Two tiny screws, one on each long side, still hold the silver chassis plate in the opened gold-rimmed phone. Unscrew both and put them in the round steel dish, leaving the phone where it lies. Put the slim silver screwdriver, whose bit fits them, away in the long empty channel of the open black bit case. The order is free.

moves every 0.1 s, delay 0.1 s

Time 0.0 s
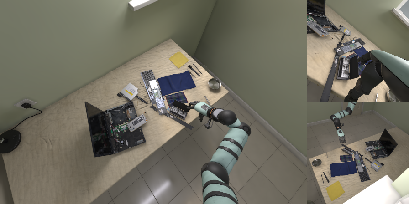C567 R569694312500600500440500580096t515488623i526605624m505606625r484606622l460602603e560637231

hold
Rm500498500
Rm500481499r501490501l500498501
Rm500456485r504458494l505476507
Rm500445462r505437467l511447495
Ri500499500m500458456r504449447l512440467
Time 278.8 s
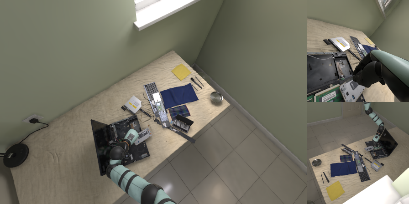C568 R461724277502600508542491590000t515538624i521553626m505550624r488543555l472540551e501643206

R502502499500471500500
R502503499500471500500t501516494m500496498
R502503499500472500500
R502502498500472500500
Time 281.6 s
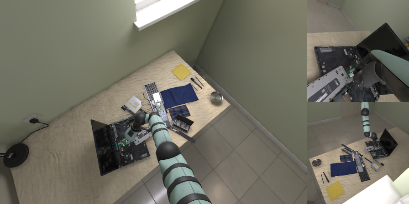C568 R463725274492599511444505417000t515539624i521554625m505550624r488543555l472540551e513630247

hold
Rt500513495i499488495m500498499
Rt500515495i499487495m500497499
Rt500516494i499486494m500496498
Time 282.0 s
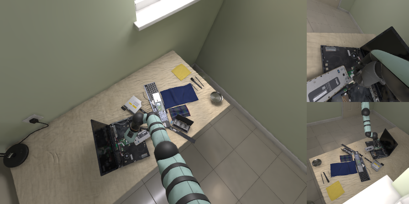C568 R463725273492599512451507413000t515539624i521554626m505550624r488543555l472540551e512630247

hold
hold
R500499502
R499498503
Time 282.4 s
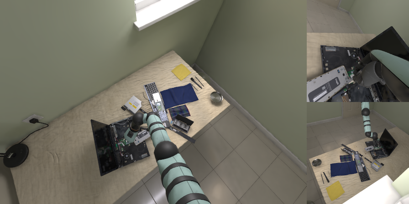C568 R463725273492599512451507413000t515539624i521554626m505550624r488543555l472540551e512630247

R499497502t500513495i499488495m500497499
R500496500499502500500t500510497i499490496m500498499
R500496502497512501500
R499497505494524503500
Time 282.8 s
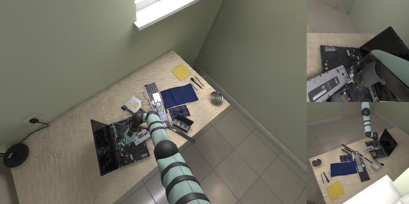C568 R463724274493599512450507414000t514539624i521554626m505551624r488543555l472540551e512629248

R499499506491538504500t501512496m500497499
R499499508490547504500t501514495i499489495m500496498
R500500505491548504500t502516494i499488495m500495498
R500500505493547503500i499487495
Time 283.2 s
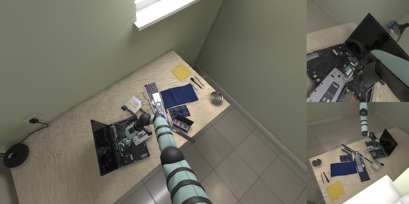C568 R462723276492600504413495451000t514538624i521553626m505551625r488543555l472540551e519636239

R499501502496546501500
R499500501498546500500m500495497
R499499499499544500500
R500499500501538500500
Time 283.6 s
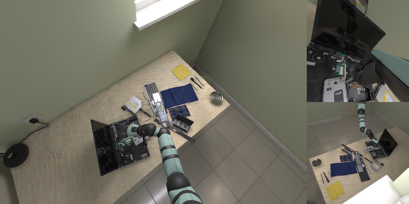C568 R462723277492600501402492520000t515539624i521553626m505551625r488543555l472540551e524646212

R499499500502534500500
R500500500501533500500
R500500499501532500500
R500500499502531499500
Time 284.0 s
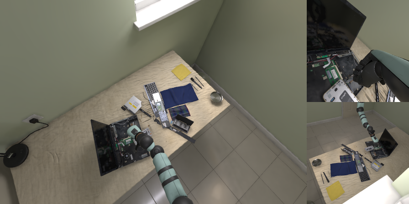C568 R462723278493600504427492568000t515539624i521553626m505551624r488543555l472540551e529648194

R499500499501531499500
R499500499501532499500
R499500500501532499500
R499500499500532499500
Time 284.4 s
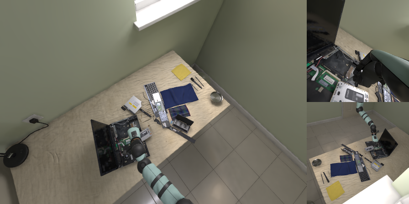C568 R462723278496600508467491594000t515539624i521553626m505551624r488543555l472540551e529648193

R499500500500535499500
R498500499500539499500
R498500499500543500500
R500500499499545502500
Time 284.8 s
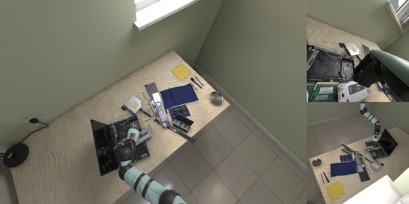C568 R462723278500600509519491598000t515539624i521553626m505551624r488543555l472540551e513646201

R503499499499545504500
R505499499498540504500
R505500499498532504500
R503500499498520503500
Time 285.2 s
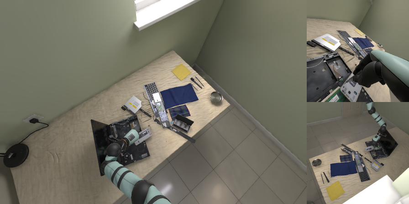C568 R463723277498600508575496566000t515539624i521553626m505551624r488543555l472540551e488637212

R501500499499508501500
Rt501512496i499490496m500497499
Rt501510497
R500500500
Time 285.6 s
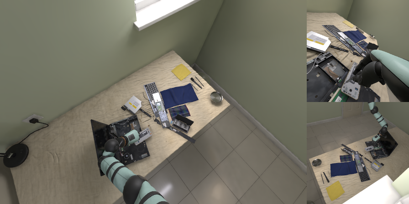C568 R464724277497600507586499551000t515538624i521553626m505551625r488543555l472540551e483633215

hold
hold
hold
R499501500
hold
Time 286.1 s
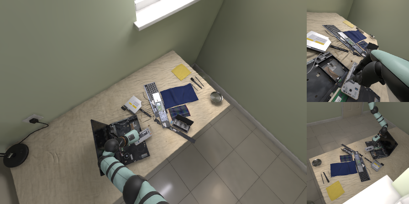C568 R464724277497600507586499552000t514538624i521553626m505551625r488543555l472540551e483633215

R500501500
R500502500
R500502500
hold
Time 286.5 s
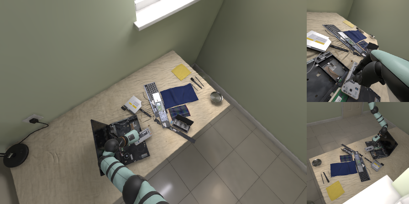C568 R464724277497600507586499552000t514538624i521553626m505551625r488543555l472540551e483633216

Rt502513495m500497498
Rt502515494i499489495m500496497
Rt502517493i499488495m500495497
Rt502514495i499489495m500496498
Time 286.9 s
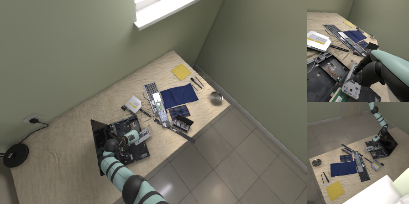C568 R463724277497600507586499552000t515538624i521553626m505551624r488543555l472540551e483633216

Rt501510497i499491497m500497499
Rt501511496i499490496
Rt502514495i499489495m500496498
Rt502516495i499488495m500495498
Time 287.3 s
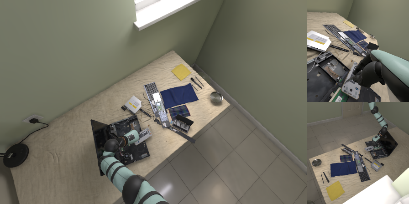C568 R463724277497600507586499552000t515538624i521553626m505551624r488543555l472540551e483633216

Rt502517494
R500500500t502515495i499489496m500496498
R500499500t502516494i499487495m500495497
R500499499t502513495i499489495m500496497
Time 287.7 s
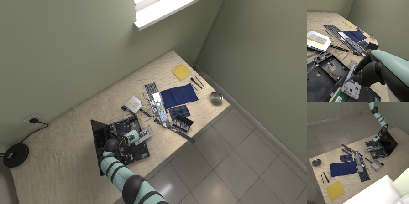C568 R463724277497600507586499552000t515538624i521553626m505551625r488543555l472540551e483633216

Rt501510496i499490496m500497498
hold
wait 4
R500499501
hold
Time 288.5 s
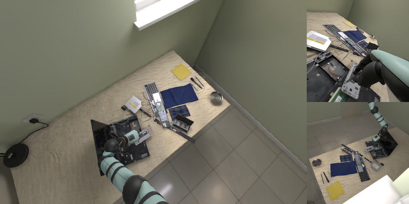C568 R463724277497600507586499552000t515538624i521553626m505551624r488543555l472540551e483633215

hold
hold
R500501500
hold
R500501500
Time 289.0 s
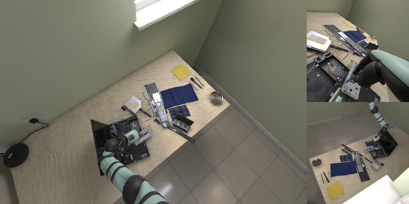C568 R463724277497600507586499552000t515538624i521553626m505551624r488543555l472540551e483633216

hold
R500501500
hold
hold
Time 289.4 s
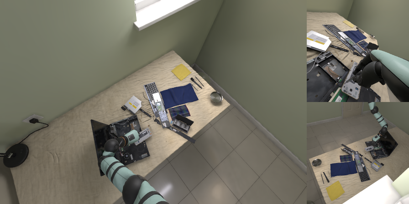C568 R463724277497600507586499552000t515538624i521553626m505551624r488543555l472540551e483633216

Rt501513496i499490496
Rt501511496i499491496m500498499
Rt501512496i499490496
Rt501511496
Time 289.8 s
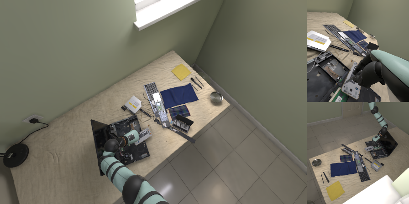C568 R463724277497600507586499552000t515538624i521553626m505551624r488543555l472540551e483633216

hold
Rt501513496m500497499
Rt501511497m500498499
Rt501513496m500497499
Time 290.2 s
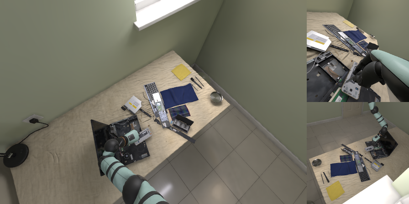C568 R463724277497600507586499552000t515538624i521553626m505551624r488543555l472540551e483633216

Rt502516494i499488495m500496498
Rt502517494m500495498
R500502499i499487495
R500503499t502516494
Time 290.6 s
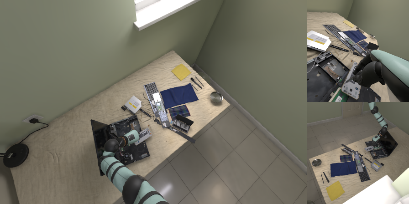C568 R463724277497600507586499552000t515539624i521553626m505551624r488543555l472540551e483633216

R500503499500499500500
R500503499500494498500
R499503499500488497500
R497503499500482496500
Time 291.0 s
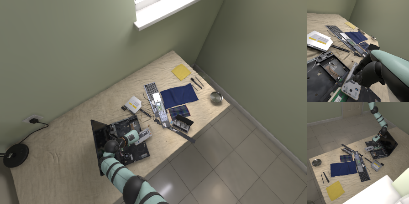C568 R463725277498600507582497557000t515539624i521553626m505551624r488543555l472540551e483634215

R498503499501478496500
R499503499501480497500
R500503499500485497500
R500502499500491499500
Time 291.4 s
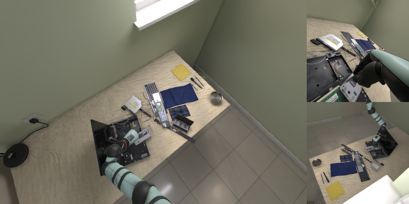C568 R462724277501600508563493578000t515539624i521553626m505550624r488543555l472540551e491638210

hold
Rt501513495i499488495m500497498
R500502500t501515495m500496498
Rt501516494i499487494
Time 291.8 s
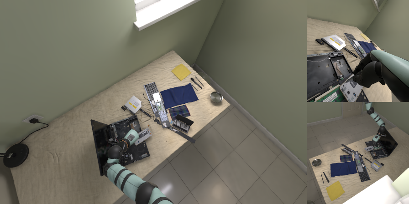C568 R462725277501600508558492581000t515538624i521553626m505551624r488543555l472540551e494640208

hold
hold
R500500500
R499499500
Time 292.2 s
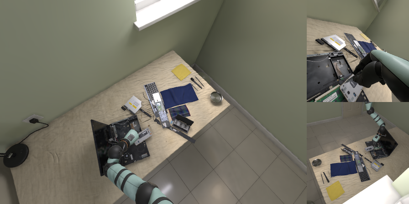C568 R462725277501600508558492581000t515538624i521553625m505551624r488543555l472540551e494640208

R499498500
R500497500500501500500t501510496i499491496m500497498
R501497501500505500500
R501498501500509501500
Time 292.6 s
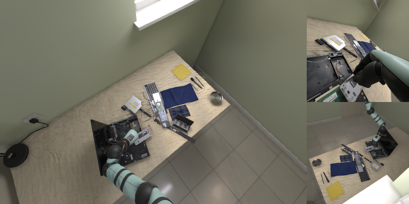C568 R462724277501600508559492580000t515538624i521553625m505551624r488543555l472540551e494640208

R502499501500514502500m500498499
R503500500499516503500
R501500500499510502500
R501501500t502511497
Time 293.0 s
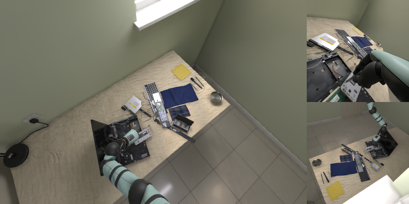C568 R463723277500600507575495567000t514538624i521553625m505551624r488543555l472540551e488637212

R500501500500501500500
hold
hold
hold
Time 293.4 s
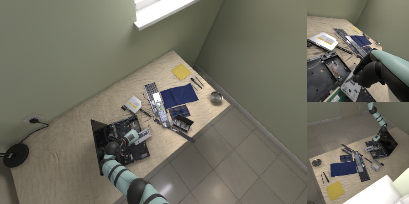C568 R463724277500600507576495565000t515538624i521553625m505551624r488543555l472540551e486636213

hold
hold
hold
R501500500500505501500
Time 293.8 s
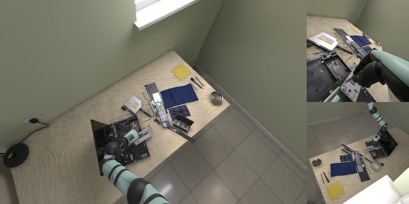C568 R463724277500600507575495565000t515538624i521553625m505551624r488543555l472540551e486636213

R502500499499512502500
R503500500499518504500
R505501500499522506500
R506501500498524506500
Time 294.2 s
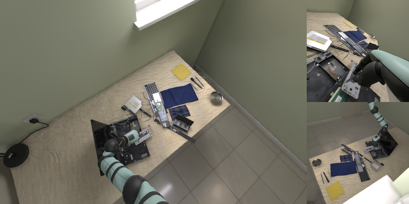C568 R464724277496600507587500548000t515538624i521553625m505551624r488543555l472540551e483633215

R505500499497523506500
R503500500498519505500t501513495i499490496m500496498
R504501499498513503500t501511497m500497499
R500499500499502501500
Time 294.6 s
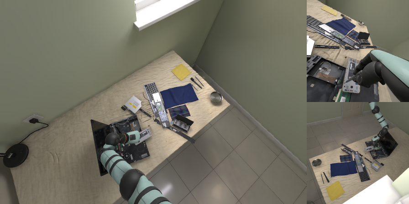C568 R466724277490599506598509519000t515538624i521553625m505551624r488543555l472540551e480630221

R498499500501491498500
R496500500502483495500t501511496
R495500501502478494500
R495499501502476493500
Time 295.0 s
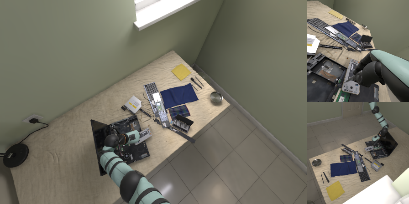C568 R464724277493600506594504534000t515538624i521553625m505551625r488543555l472540551e481631220

R496500500502477493500t501512496m500497498
R495500500501480496500t501514495i499489496m500496498
R498500500501485497500t501511496i499491496m500497498
R500500500501492498500
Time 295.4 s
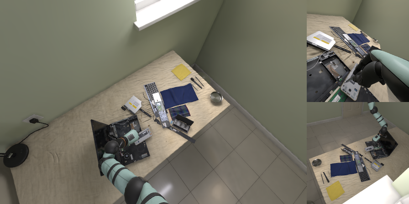C568 R463724277499600507578496563000t515538624i521553625m505551624r488543555l472540551e484634214

hold
R500500500i499491497
hold
hold
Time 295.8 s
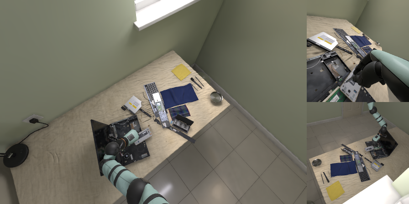C568 R463724277500600507575495566000t515538624i521554625m505551624r488543555l472540551e486636213

hold
R500500501
hold
hold
R500501500
